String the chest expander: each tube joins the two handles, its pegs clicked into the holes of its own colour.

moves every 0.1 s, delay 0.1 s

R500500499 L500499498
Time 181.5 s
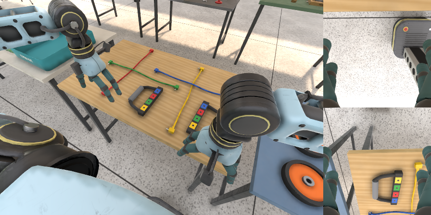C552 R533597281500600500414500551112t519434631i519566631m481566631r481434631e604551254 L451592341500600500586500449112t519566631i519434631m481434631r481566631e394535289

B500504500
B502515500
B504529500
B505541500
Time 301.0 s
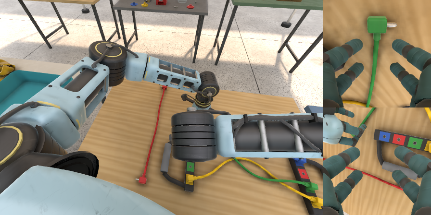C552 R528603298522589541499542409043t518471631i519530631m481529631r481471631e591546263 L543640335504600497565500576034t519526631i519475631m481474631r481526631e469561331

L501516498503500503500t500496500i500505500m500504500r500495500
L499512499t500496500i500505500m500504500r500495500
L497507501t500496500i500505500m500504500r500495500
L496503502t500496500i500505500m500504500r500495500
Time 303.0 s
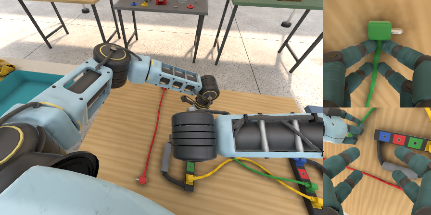C552 R528603298522589541499542409043t518471631i519530631m481529631r481471631e591546263 L542642336499600498564502576004t519512629i519492630m481488632r481507632e471562330

L505469491477487517500t500476487i500534475m500539472r500461469
L507468489474485518500t500480490i500530480m500535477r500465475
L508468485472483517500t500484492i500525485m500530482r500470480
L508470481472481515500t500487495i500520489m500524487r500475485
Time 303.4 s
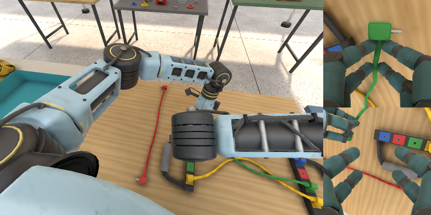C552 R528603298522589541499542409043t518471631i519530631m481529631r481471631e590546263 L543633334484596476552529580004t519512630i519492630m481488632r481507632e480561328

L509473476472479513500t500491497i500514493m500518491r500481490
R501500500502500500500 L510475471472477511500t500496499i500508497m500512495r500487494
R505502505507500500500 L511477467473475508500i500506497m500510496r500489495
R510504510513500500500 L512478466475474506500
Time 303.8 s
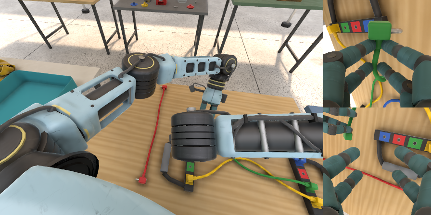C552 R528603298522588541499543410043t518471631i519530631m481529631r481471631e590546263 L546623326479580443527560575005t519513630i519491631m481487632r481508632e490564322

R512505513517500500500 L509482470480476504500t500496499i500507497
R512505514518500500500 L507485476485481503500
R508503510513500500500 L504490485491487502500
hold
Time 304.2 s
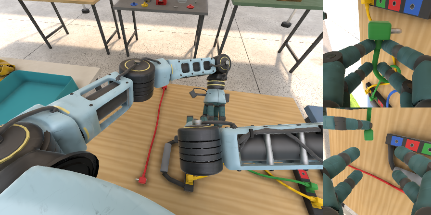C552 R531604302522581555499556417043t518471631i519530631m481530631r481471631e593546262 L550617316494562422505578562006t519513630i519490631m481487632r481508632e486568324

R502500501 L500498496
hold
hold
hold
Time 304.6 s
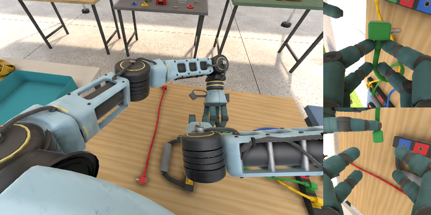C552 R533604304522577560499561421043t518471631i519530631m481530631r481471631e594546261 L550615314498559419500581559006t519513630i519490631m481487632r481508632e484569324

hold
hold
R500500498
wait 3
R502507504500499499500t500504500i500495500m500495500r500505500
R504514509499499498500
R506521514498499497500t500505500i500495500m500495500r500506500
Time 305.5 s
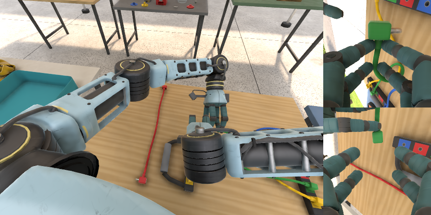C552 R533605304522577560499561421041t518472631i519529631m481529631r481472631e594546261 L550615314498559419500581559006t519513630i519490631m481487632r481508632e484569325

R507524516497500497500t500504500i500495500m500495500r500506500
R507523515t500504500i500495500m500495500r500506500
R506519512t500504500i500495500m500495500r500506500
R504513508t500504500i500495500m500495500r500506500
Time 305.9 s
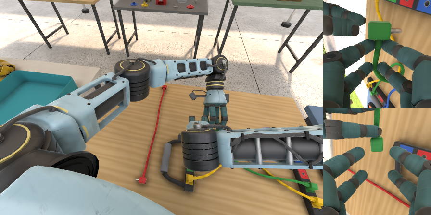C552 R535612309524578558501559419029t518477631i519523631m481522631r481479631e593549262 L550615314498559419500581559006t519513630i519490631m481487632r481508632e484569324

Rt500504500i500495500m500495500r500506500
R501503501t500504500i500495500m500495500r500506500
Rt500504500i500495500m500495500r500506500
R500500499t500504500i500495500m500495500r500506500
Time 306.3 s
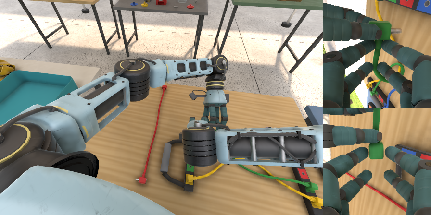C552 R536616311524578557501559419018t518482631i519517631m481517631r481486631e593551262 L550615314498559419500581559006t519513630i519490631m481487632r481508632e484569324

Rt500499500i500499500m500495500r500506500 Lm500511496
Rm500495500r500506500
Rm500495500r500505500
Rm500495500
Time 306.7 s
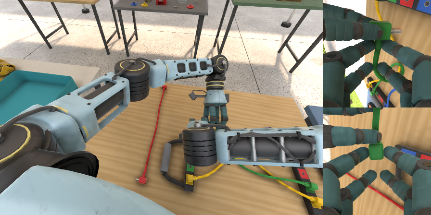C552 R536616311524578557501559419017t518482631i519515632m481511631r481493631e593551262 L550615314498559419500581559006t519513630i519490631m481487632r481508632e484569324

Rm500495500
Rt500508497i500486495m500488494r500513493
Rt500524488i500464478m500467476r500535474
Rt501536476i500452456m500455452r500546450
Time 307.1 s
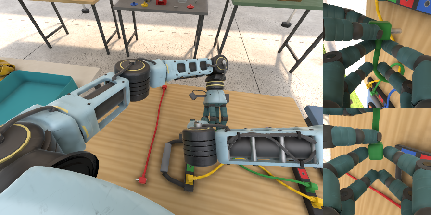C552 R536616311524578557501559419013t518484630i519513631m481506631r481495631e593551262 L550615314498559419500581559006t519513630i519490631m481487632r481508632e484569324

Rt501537473i500451448m500454446r500547443
Rt500536474
hold
Rt499535475 Lt500498499i500506497m500509496r500491495
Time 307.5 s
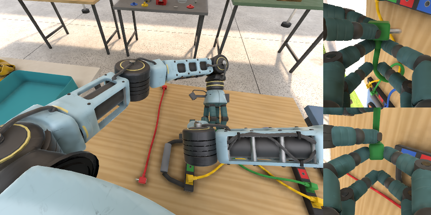C552 R536616312524578557501559419010t519486629i519512631m481505630r481497631e593551262 L550615314498559419500581559006t519513630i519490631m481487632r481508632e484569324

Lt500505500i500496499m500499498r500503498
Lt500513501i500485500m500488499r500516499
Lt500515501i500482501m500485500r500520500
Lm500487500r500519499
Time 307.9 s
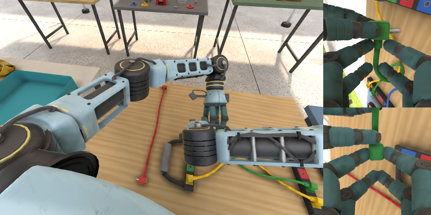C552 R536616311524578557501559419010t518486629i519513631m481505630r481497631e593551262 L550615314498559419500581559016t519518631i519486630m481485631r481512631e484569324

Lr500513499
Lm500497500r500504500
hold
Lr500498500
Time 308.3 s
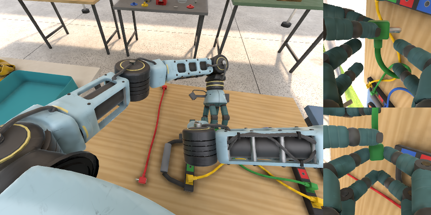C552 R536616311524578557501559419010t518486629i519513631m481505630r481497631e593551262 L550615314498559419500581559040t519528631i519472631m481472631r481531631e484569324

Rt501535476i500451447 L499499499
L500496503
L500491510
R498500497498500500500 L500485518
